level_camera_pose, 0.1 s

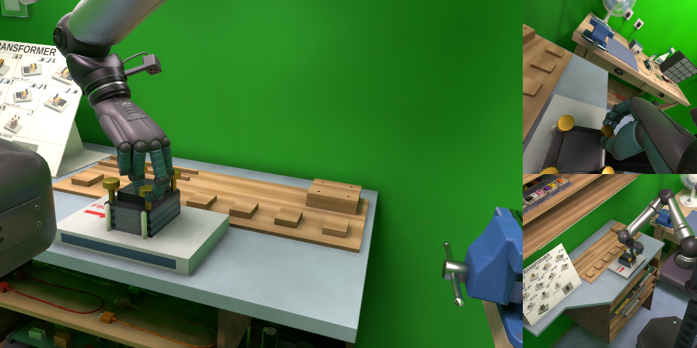R -156 253 594, 0 100 1, 79 0 -61, 17, tips 15 31 124, 24 62 125, 7 62 125, -11 43 56, -22 42 51. Base. Camera 361, 2 34 94, 100 -6 0
R461563399500600501579500439017t500500500i500500500m500500500r500500500l500500500 B500500500

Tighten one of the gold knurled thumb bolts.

R461563398500600500532500405002t504523492i498488496m499490496
